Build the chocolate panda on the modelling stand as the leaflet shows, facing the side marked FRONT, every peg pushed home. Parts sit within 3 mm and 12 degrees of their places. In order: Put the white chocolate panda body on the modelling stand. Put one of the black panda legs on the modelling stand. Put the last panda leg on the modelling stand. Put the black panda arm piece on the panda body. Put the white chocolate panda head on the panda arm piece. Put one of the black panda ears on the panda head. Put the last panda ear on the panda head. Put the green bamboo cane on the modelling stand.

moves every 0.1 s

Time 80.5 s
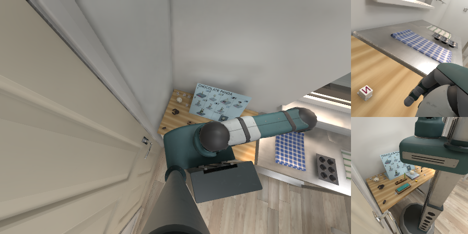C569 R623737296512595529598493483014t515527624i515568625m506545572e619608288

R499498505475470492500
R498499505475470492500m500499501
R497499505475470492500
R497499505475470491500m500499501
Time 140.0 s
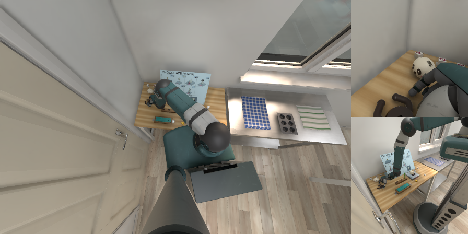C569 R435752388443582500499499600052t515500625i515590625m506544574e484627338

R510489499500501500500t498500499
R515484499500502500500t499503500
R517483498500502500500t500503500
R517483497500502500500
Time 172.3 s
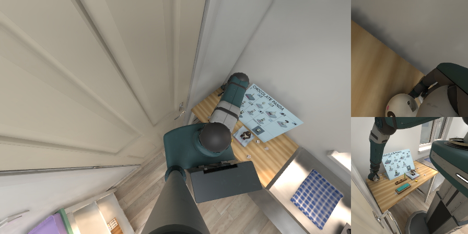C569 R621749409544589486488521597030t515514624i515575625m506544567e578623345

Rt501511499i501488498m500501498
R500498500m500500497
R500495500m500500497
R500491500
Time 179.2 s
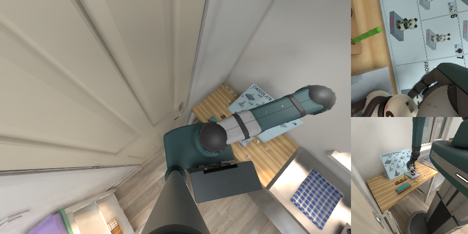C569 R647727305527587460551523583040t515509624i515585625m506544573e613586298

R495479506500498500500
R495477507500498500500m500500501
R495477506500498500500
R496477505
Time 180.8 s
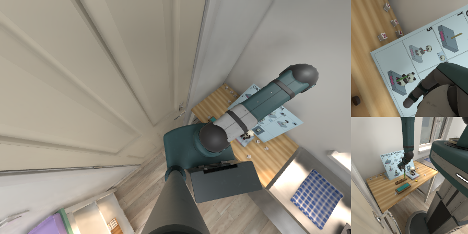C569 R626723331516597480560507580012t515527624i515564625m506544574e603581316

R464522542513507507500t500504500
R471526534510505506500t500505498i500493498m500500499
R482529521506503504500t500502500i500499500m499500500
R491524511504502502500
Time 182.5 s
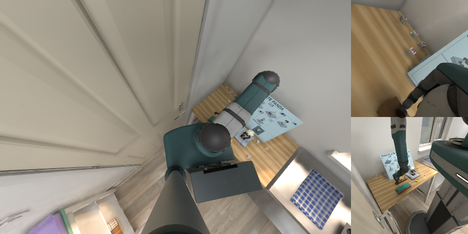C569 R610746347507600494564500577008t515530625i516562626m507544574e597606331

hold
hold
R501500500
R502500499
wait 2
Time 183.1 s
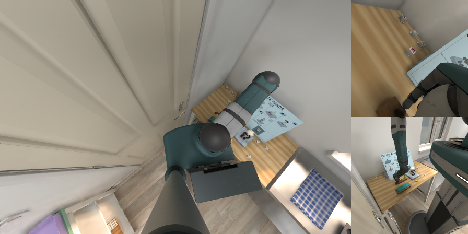C569 R611746347507600494564500577008t515530625i516562626m507544574e597606331

hold
Rt500506500i500495500
hold
Ri501494500
Rt500505500i501494500
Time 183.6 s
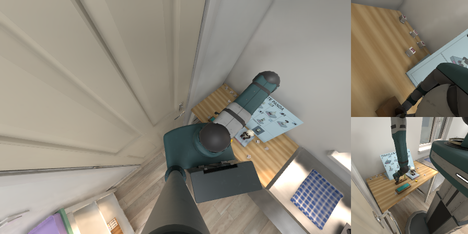C569 R611746347507600494564500577000t515535625i516558626m507544574e597606331

Rt500505500i501494500
Rt500501499i500497499
Rt500504498i500495498m500500498
R500500500m500500497
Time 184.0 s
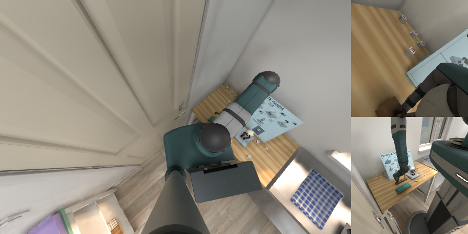C569 R611746347507600494564500577000t515536625i516555626m507544574e597606331

R500498500t501507498i501495498m500500497
R500495500m500500497
R500493500
R500492500t501506499i501494499m500500497
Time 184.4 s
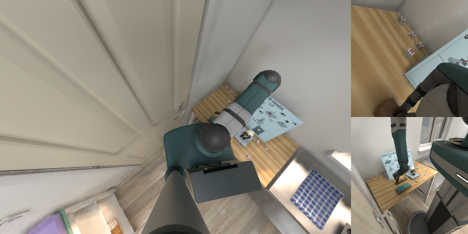C569 R611744347507600494564500577000t515537624i516555626m507544570e597604331

R500491500
R500489500
R504483496500501500500
R511472492499503500500
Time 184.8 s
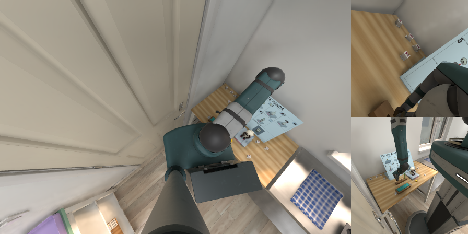C569 R612739347507600494564500576000t515537625i516555626m507544568e597598330

R521466485498505500500
R531465479498506499500
R537467473497507499500
R540470469497507498500
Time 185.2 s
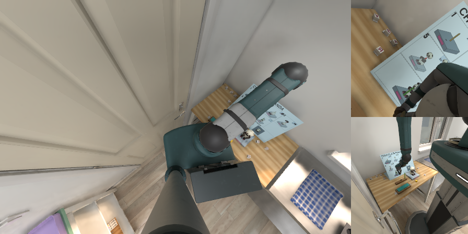C569 R623724338507599491571501571000t515537625i516555626m507544568e601583320

R538476463497507497500
R534484456497507495500
R532488452497507494500
R531487451497508494500
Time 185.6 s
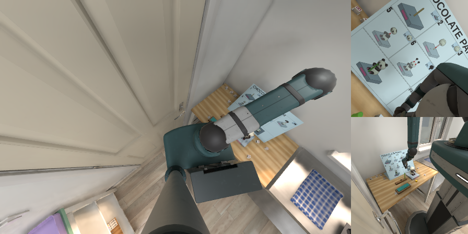C569 R638716321512598486578499563000t515537625i516555626m507544568e606576305

R528488454497508495500
R525491459497507496500
R520498467497505497500
R514508477498503498500
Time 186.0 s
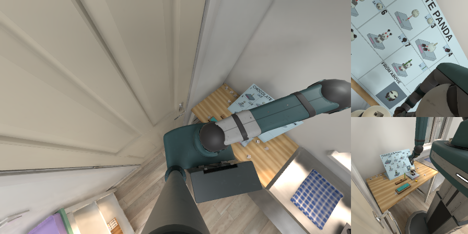C569 R648712306516597482583497555000t515537625i516555626m507544568e610574293

R508511487499502499500
R503506494
hold
hold
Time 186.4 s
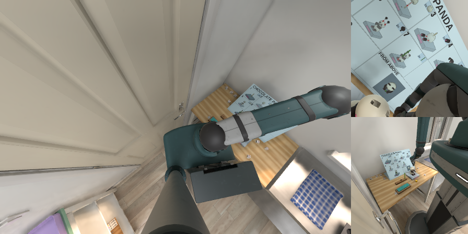C569 R651716301517596480585496553000t515537625i516555626m507544568e612577291

hold
R500503500501501499500
R499506500502502498500
R499506500
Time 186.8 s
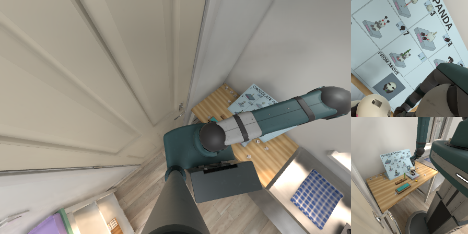C569 R651717301518596481585494552000t515537625i516555626m507544568e612579291

R499505500
R500504500
R500504500
R500504500
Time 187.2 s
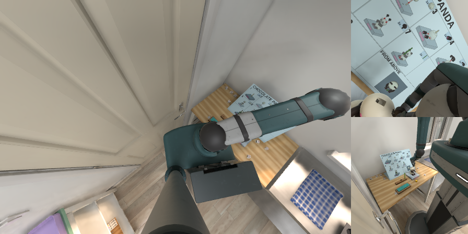C569 R651719301518596481585494552000t515537625i516555626m507544568e613581291

R500503500
R500502500
hold
hold
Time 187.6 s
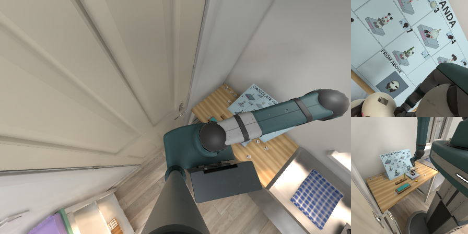C569 R651720301518596481585494552000t515537625i516555626m507544568e614582291

hold
R501502500
R501503499
R502504498
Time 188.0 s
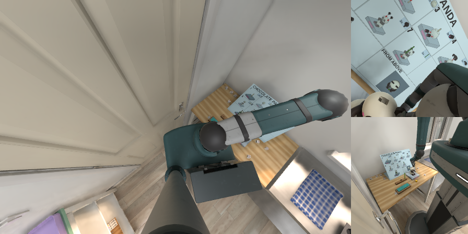C569 R651720300518596481585494552000t515537625i516555626m507544568e614582291

R502504499500501500500
R501503499
hold
hold
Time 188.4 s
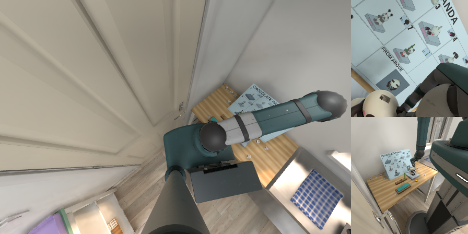C569 R652722300518597481586494551000t515537625i516555626m507544568e614583291

hold
Rt501503499i500497499
Rt501500500i500499500
Rt500498500i500502500
Rt500496500i500504500
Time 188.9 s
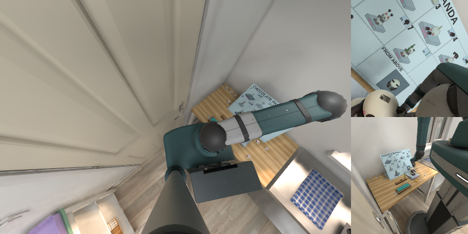C569 R651722300518597481586494551000t515536625i516556627m507544568e614583291

Rt500493500i499511500m500500502
Rt500493499i498514499m500500504
Rt500498499i499508498m500500505
Rt500501500i500500499m500499503
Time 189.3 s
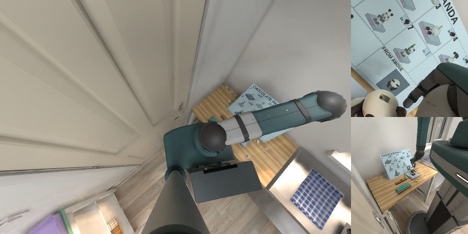C569 R651722300518597481586494551010t515529624i515565626m507544571e614584291

Ri500496500m499500502
hold
hold
Rm500500501
hold
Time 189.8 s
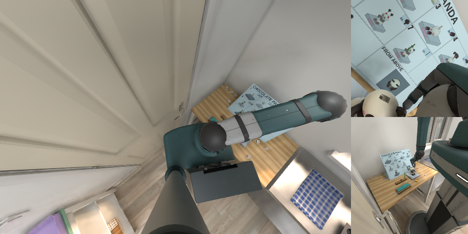C569 R651722300518597481586494551007t515531625i515562626m506543574e614584291

hold
R500495500
R499487500
R497482499
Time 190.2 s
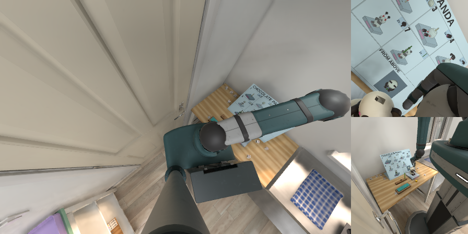C569 R651718300518597481586494551006t515531625i515562626m506543574e613581290

R496480498
R497484498
hold
hold
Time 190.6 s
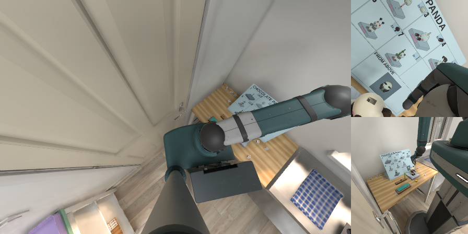C569 R650713299518596481586494551006t515531625i515562626m506543574e611575290

hold
hold
R489501513501497500500i500501500
R478503528501494500500
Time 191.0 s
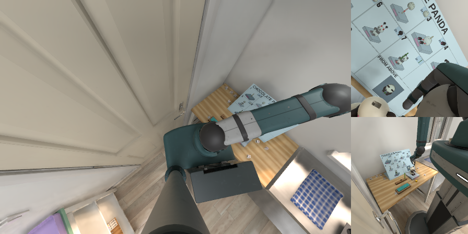C569 R647713303519597482584494553007t515531625i515562626m506543574e611575292

R471505537501491501500
R467507541501490503500
R465508541501491505500
R464509541501491506500
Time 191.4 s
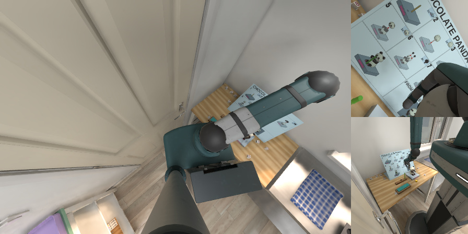C569 R633717320516598486576497565007t515531625i515562626m506543574e607577304

R464514540501490506500
R466520538500490505500
R472530530500491502500
R480537520501493500500
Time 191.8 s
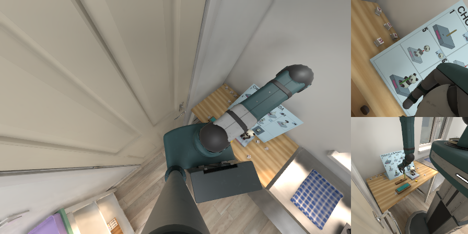C569 R621727333513598488567501575007t515531625i515562626m506543574e603584318

R489536511
R495530505
R498517502
R499505501
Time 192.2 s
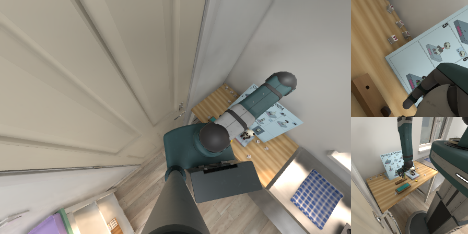C569 R619737335513599489565500576007t515531625i515562626m506543574e603597322

hold
hold
R500508502500499500500
R499516504
R499517503500499500500
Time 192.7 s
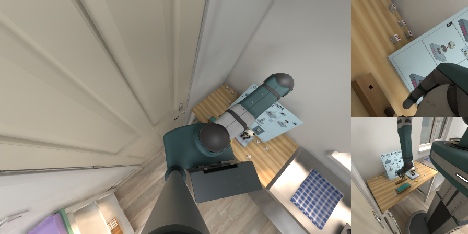C569 R618741336513599489565500576007t515531625i515562626m506543574e603601323

R500513502
R500511500
R500508500
R500505500
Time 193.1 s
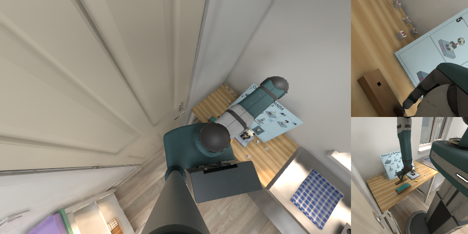C569 R618746337513598489564500577007t515531625i515562626m506543574e603606323

hold
hold
hold
Rt500506500i500494500
hold
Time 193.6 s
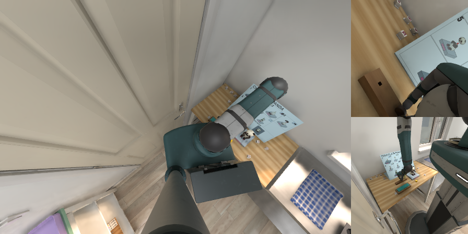C569 R619746337513598489564500577003t515534625i515560626m506543574e603606323

Rt500506500i501493500
Rt500506500i501493500
hold
Rt501505498i501495498m500500499
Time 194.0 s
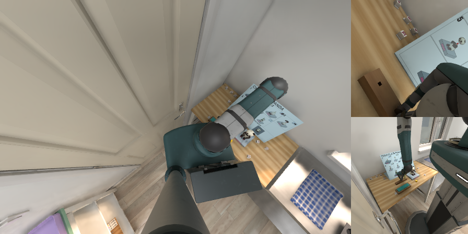C569 R619746337513598489564500577000t515537626i516556627m506543574e603606323

R500499500m500500497
R500496499
R500493499m500500497
R500491499m500500497
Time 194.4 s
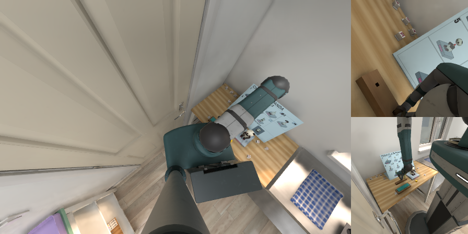C569 R619744336513598489564500577000t515537624i516556626m506544571e603604323

R500490499
R501489499
R504483501500501500500
R508471503
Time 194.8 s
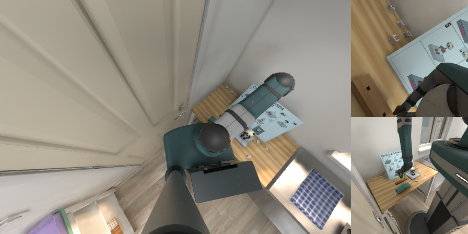C569 R619739336513598489565500576000t515537624i516556626m506544569e603599322

R517462504500502500500
R527460502500504499500
R531465490500505498500
R530474471498506497500
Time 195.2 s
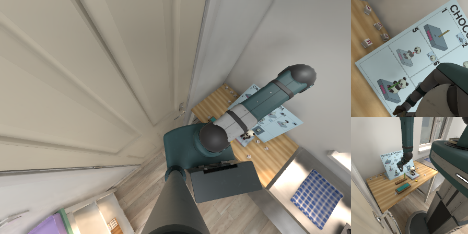C569 R631722334515598488569498572000t515537624i516556626m506544569e603583317

R527480457497507497500
R525480453497507496500
R523482456497507495500
R521486460497506496500
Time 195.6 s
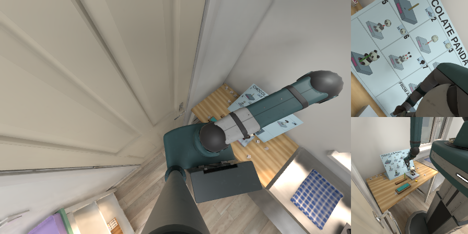C569 R641714316519597483576497565000t515537624i516556626m506544569e607575303

R516495468498505497500
R512506478499504498500
R507511487499502499500
hold
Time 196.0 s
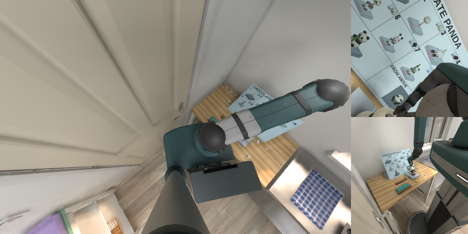C569 R645716308520596480579496561000t515537624i516556626m506544569e610577296

hold
hold
hold
R501502500500501501500
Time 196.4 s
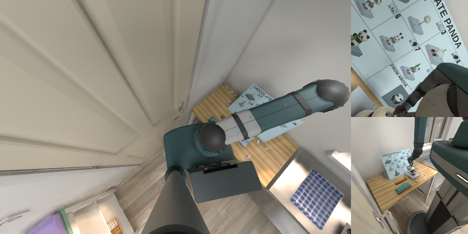C569 R645716307520596480579496561000t515537624i516556626m506544569e610577296

R501505500500502502500
R501506500
R500505500
R499504500500500500500
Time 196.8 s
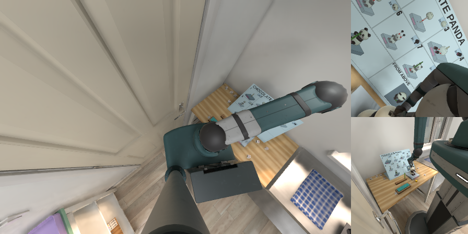C569 R646718307518596480580498560000t515537624i516556626m506544569e611579296

R499504500
R500504500
R501503500
R500502500
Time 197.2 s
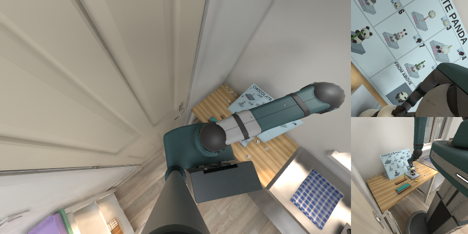C569 R646720307518596480580497560000t515537624i516556626m506544569e611580296

hold
hold
hold
R500502500
R501504500
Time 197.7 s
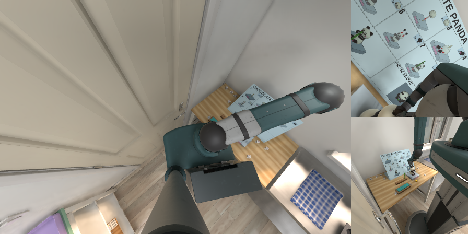C569 R645720307518596480580497560000t515537624i516556626m506544569e612581296

R501505499
R500504499
R500502500
hold
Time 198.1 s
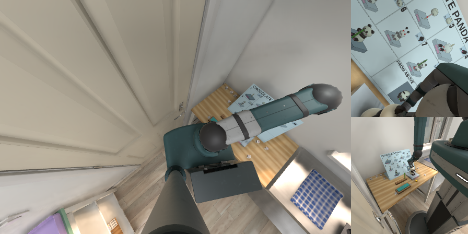C569 R646721307518596480580497560000t515537624i516556626m506544569e612582296

R500501500
hold
Rt501503499i500497499m500500499
Rt500501500i500499500
Rt500499500i500501500m500500501
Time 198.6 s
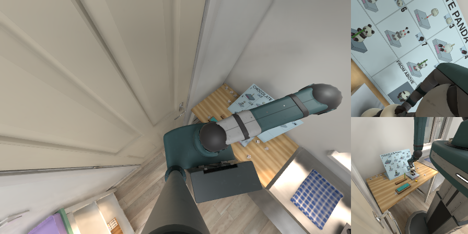C569 R646722307518596480580497560000t515537624i516556626m506544569e612582296

Rt500497500i500503500m500500501
Rt500495500i500505500
Rt500494500i499506500m500500502
Rt500495500
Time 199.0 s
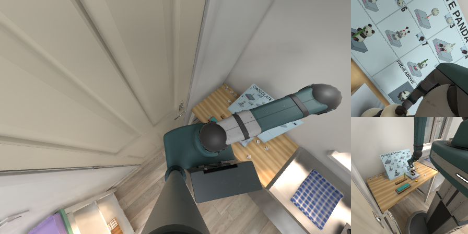C569 R646722307518596480580497560006t515532624i516561626m506544571e612583297

Rt500499500i499502500m500500502
Rm500500502
Rm500500502
R500498500m500500502
R499491500
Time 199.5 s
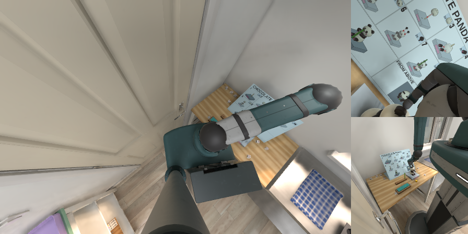C569 R646721307518596480580498560006t515532624i515562626m506544574e612582296

R498484499
R497481498
R498481498500501500500
R498488499
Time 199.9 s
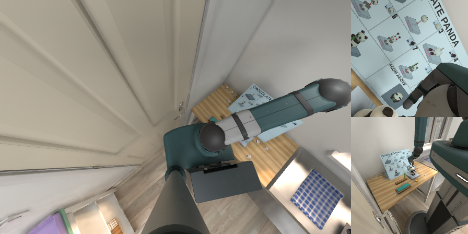C569 R645713307518596480580497560006t515532624i515562626m506544574e610575295

hold
R500500500
hold
R500501501501502502500t500497500i500503500
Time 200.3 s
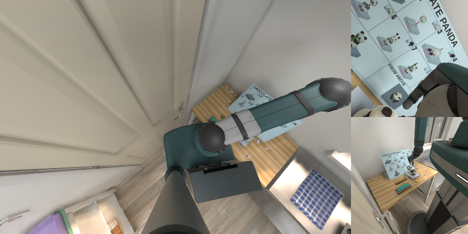C569 R644713307518596480580498559006t515532624i515562626m506544574e609574295

R500504510506510511500
R500508520512520520500
R496511523514527521500
R490512520515529518500
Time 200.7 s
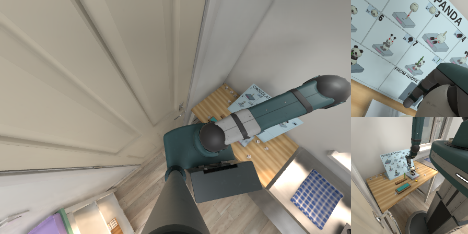C569 R643716314492599493592510537011t515529624i515565626m506544574e608574298

R482507513518531509500
R474502507521532501500
R468502503524531497500
R468505503525528496500
